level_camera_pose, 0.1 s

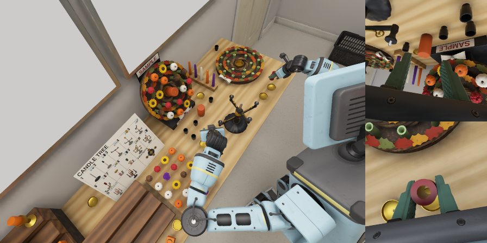R 486 1011 838, -32 87 39, 78 1 63, 29. L 47 910 421, -8 77 63, -99 0 -12, 45. Base. Camera 1113, -9 88 46, 99 11 0
R622753459468587539578501563029 L512727355492577563401500488045 B500500500

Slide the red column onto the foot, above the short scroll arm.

R614746449467587537575501566000
